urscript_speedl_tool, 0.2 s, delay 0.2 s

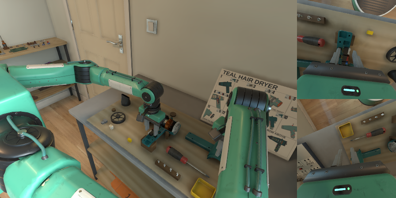R 247 454 329, 0 100 -2, -65 1 76, 26. L 22 565 545, 1 100 0, -77 1 64, 40. Base. Camera 651, 1 58 81, 100 -2 0

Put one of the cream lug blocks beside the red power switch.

speedl(in_tool([0.019, 0.237, 0.056, -0.02, 0.01, -0.82]), a=5) # right
rq_move(196) # right
speedl(in_tool([0.020, 0.149, -0.054, 0.00, 0.00, -0.15]), a=5) # left
rq_move(163) # left
set_base([0.000, 0.000, 0.00])
